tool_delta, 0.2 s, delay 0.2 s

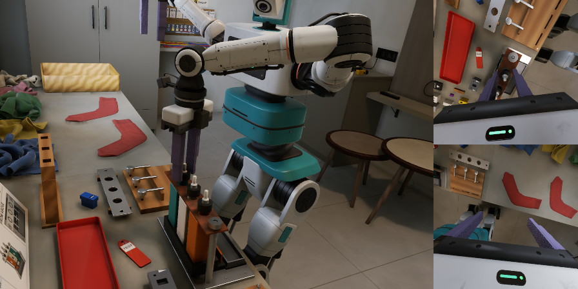R -201 168 1260, 0 100 0, -54 0 84, 128. L -35 404 753, 0 100 0, 53 0 85, 41. Base. Camera 1362, 4 40 92, 99 -10 0

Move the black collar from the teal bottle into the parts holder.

R500500500 L498499500500500591500 B500500500
